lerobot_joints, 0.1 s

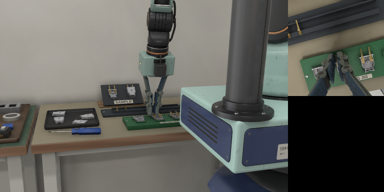R joints -38 33 -22 127 35 14 -13, 445 121 891, 20 0 -98, -1 -100 0, 8. Torso joints 409. Base. Camera -486 393 1179, 94 -24 -25, -25 -97 1
{"j1.pos": -38.0, "j2.pos": 32.9, "j3.pos": -22.1, "j4.pos": 126.7, "j5.pos": 34.9, "j6.pos": 13.8, "j7.pos": -12.6, "grip.pos": 6, "t1.pos": 409.0, "forward.pos": 0.0, "left.pos": 0.0, "turn_left.pos": 0.0}

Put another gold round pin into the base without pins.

{"j1.pos": -39.2, "j2.pos": 31.9, "j3.pos": -23.5, "j4.pos": 126.9, "j5.pos": 34.2, "j6.pos": 14.8, "j7.pos": -11.9, "grip.pos": 7, "t1.pos": 409.0, "forward.pos": 0.0, "left.pos": 0.0, "turn_left.pos": 0.0}
